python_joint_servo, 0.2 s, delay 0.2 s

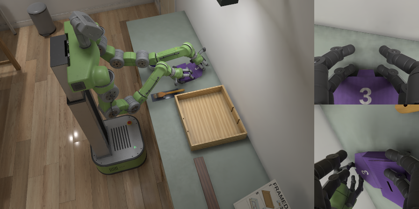R joints -22 -8 55 82 138 99 5, 622 -29 61, 74 9 -67, -66 31 -69, 60, tips 18 -38 147, 18 38 146, -18 38 147, -18 -38 147. L joints -13 37 36 36 13 -88 136, 789 82 34, 60 7 -80, 12 -99 0, 37, tips 18 27 146, 18 -26 147, -18 -27 147, -18 27 147. Torso joints 535. Base. Camera 197 -1199 1429, 10 59 -80, 97 -25 -7
right.servo_j([-0.392, -0.138, 0.954, 1.435, 2.409, 1.720, 0.086])
right.gripper.move(0.060)
right.move_thumb(0.018, -0.038, 0.147)
right.move_index(0.018, 0.038, 0.146)
right.move_middle(-0.018, 0.038, 0.147)
right.move_ring(-0.018, -0.038, 0.147)
left.servo_j([-0.234, 0.652, 0.620, 0.626, 0.232, -1.535, 2.371])
left.gripper.move(0.037)
left.move_thumb(0.018, 0.027, 0.146)
left.move_index(0.018, -0.026, 0.147)
left.move_middle(-0.018, -0.027, 0.147)
left.move_ring(-0.018, 0.027, 0.147)
torso.move(0.535)
base.move(0.000, 0.000, 0.000)

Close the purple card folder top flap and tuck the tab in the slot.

right.servo_j([-0.396, -0.139, 0.948, 1.432, 2.405, 1.714, 0.089])
right.move_index(0.018, 0.039, 0.147)
right.move_middle(-0.018, 0.049, 0.147)
left.servo_j([-0.229, 0.716, 0.614, 0.549, 0.295, -1.627, 2.403])
left.gripper.move(0.038)
left.move_index(0.018, -0.027, 0.147)
